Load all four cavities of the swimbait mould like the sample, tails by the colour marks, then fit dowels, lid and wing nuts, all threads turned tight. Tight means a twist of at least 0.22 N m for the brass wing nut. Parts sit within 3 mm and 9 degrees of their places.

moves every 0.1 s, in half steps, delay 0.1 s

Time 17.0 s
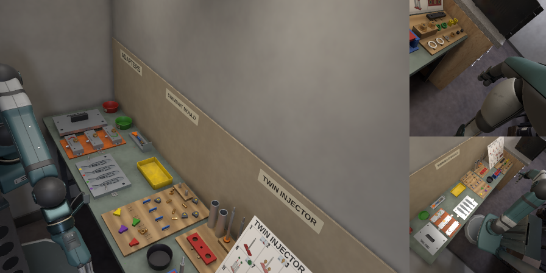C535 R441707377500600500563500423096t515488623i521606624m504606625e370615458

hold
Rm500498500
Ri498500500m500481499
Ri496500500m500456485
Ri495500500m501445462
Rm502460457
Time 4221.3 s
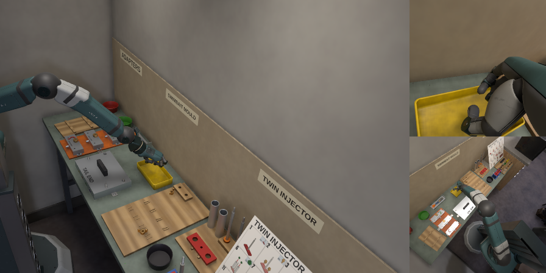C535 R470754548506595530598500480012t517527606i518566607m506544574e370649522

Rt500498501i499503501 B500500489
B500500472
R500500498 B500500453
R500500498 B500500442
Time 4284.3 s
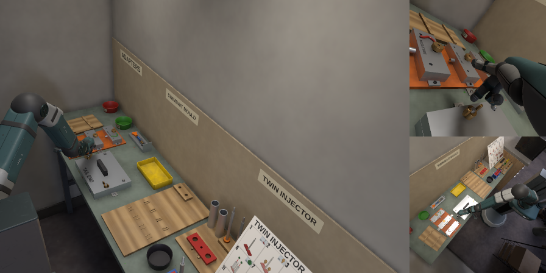C535 R390754557499595531520470593000t552587590i515558627m506544575e382639465

R514500489500502500500t479458490
R514500489500502500500t479458489i496497498
R512498487500502500500t479459490i496495498
Rt478457489i496494498
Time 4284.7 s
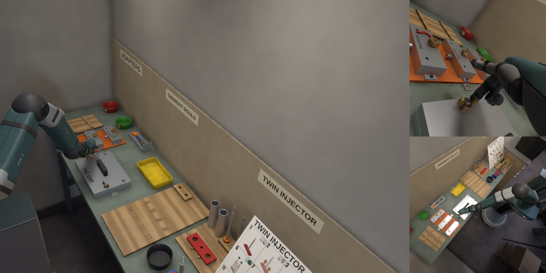C535 R393755554500595531522470593000t552587590i515558627m506544575e383638464

Rt479459490i496492497
Rt479459490i497490497
Rt478457489i497489496
R499500496t478457489i497488496
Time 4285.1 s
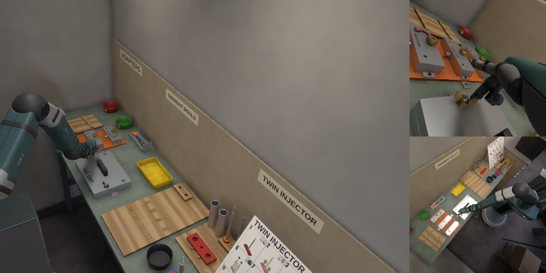C535 R393754554500595531522470593000t552587590i515557627m506544575e383638464

R500500490t479459490i497487496
R498500482t479459490i497487495
R495500478t478457489i499486495
R495500478t479459490i499486495
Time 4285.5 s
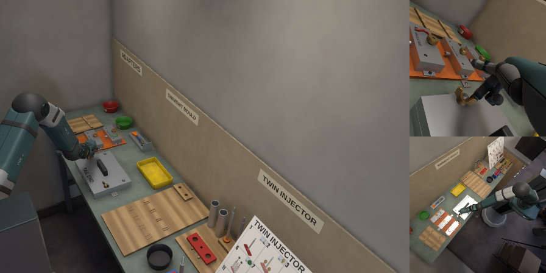C535 R393754552500595531522470593000t552587590i516555627m506544575e383637464

R495500478t479459490i500486495
R496500482t478457489i502484494
Rt479459490i501481492
Rt479459490i500483492
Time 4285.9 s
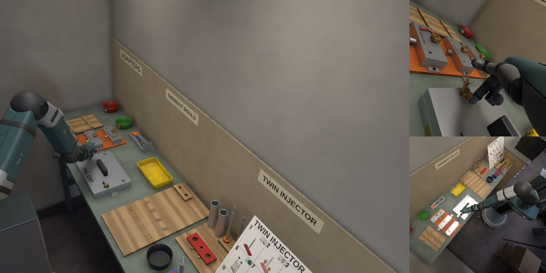C535 R393754548500595531522470593000t552587590i517551625m506544575e383636463

Rt477458489i496486493
Rt475459489i495496498
R494500501t476461490i491508503
R480500504500496500500t476460490i491508503
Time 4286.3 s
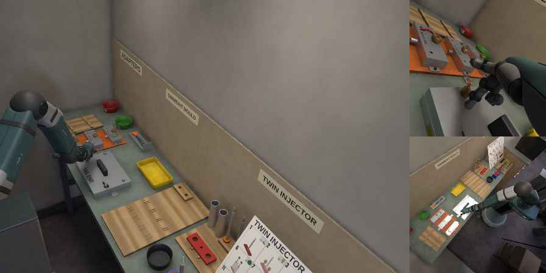C535 R392754548500595531522470593000t555586590i521539621m506544575e383636462

R471500508500494500500t478460490i494501500
R473498510t478459490i495500499
R482498510t477458489
R490500508500498500500t478460490i496496498
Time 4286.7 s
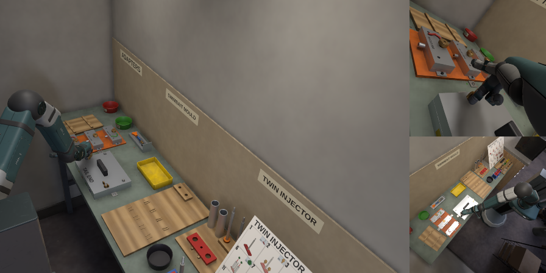C535 R388754549499595531520470593000t553587590i516551626m506544575e381636463

Rt479459490i496497498
Rt478458489i496497498
R498500500t478458489
R495500503t479459490i496497499
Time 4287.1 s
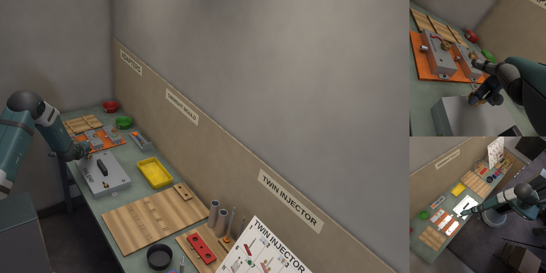C535 R387754550499595531519470594000t552587590i517550624m506544575e380636463

R490500512500498500500t479459490
R490500522t478457489
R498500537t479459490i495496498
R513500540500502500500t479459489
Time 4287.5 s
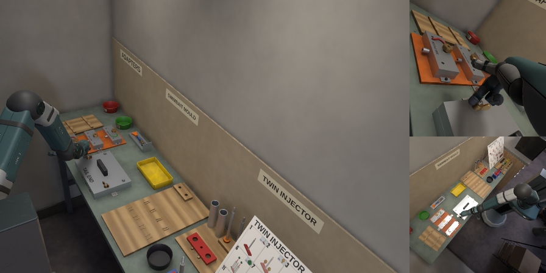C535 R385754552498595531518470594000t552587590i517550625m506544575e380637464

R533500532500506500500t478458489i495501500
R544500513500508500500t479459490i495496498
R539500492500506500500t479459490i496493497
R526500478500504500500t478458489
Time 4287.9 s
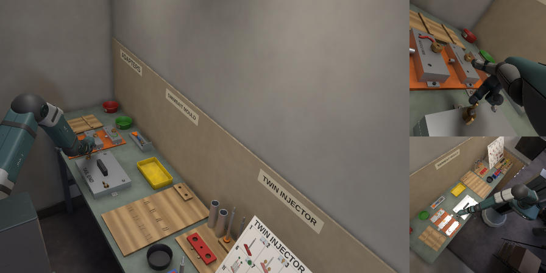C535 R392754558499595530521471593000t552587590i516552626m506544575e383640465

R513500473t478458489i497490496
R506500478500502500500t479459490i496496498
R504500489t479459490i495499499
Rt479459490i494499499
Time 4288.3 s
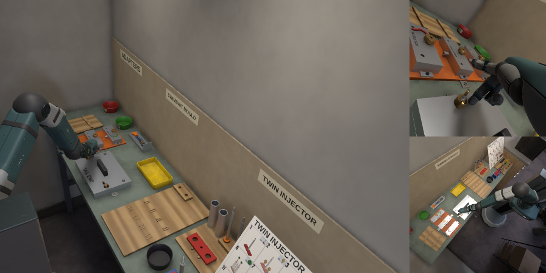C535 R394754553500595530523470593000t552587590i517550625m506544575e383638464

Rt479459490i495498499
Rt479459489
R500500498t478458489
R501500494t479459490i496493498
R499500488t479459490
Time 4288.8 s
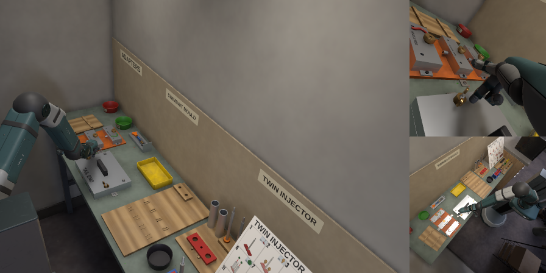C535 R395754553500595530523470593000t552587590i516555626m506544575e384638464

R494500483t478458489i496494498
R493500485t477458489i495498499
R496500493t477458489i495498499
Rt479459490i495497499
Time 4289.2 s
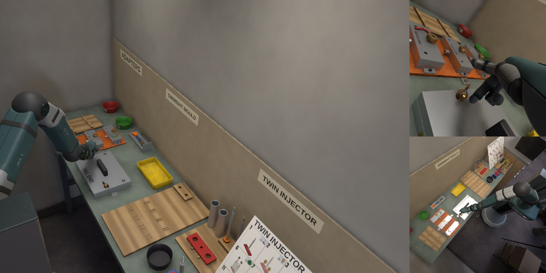C535 R394754550500595531523470593000t552587590i516556627m506544575e383637463

Rt479459490
Rt479459490
Rt479459489
Rt478458489
R498500498t479459490
R491500494500498500500t479459490
R488500490t477458489
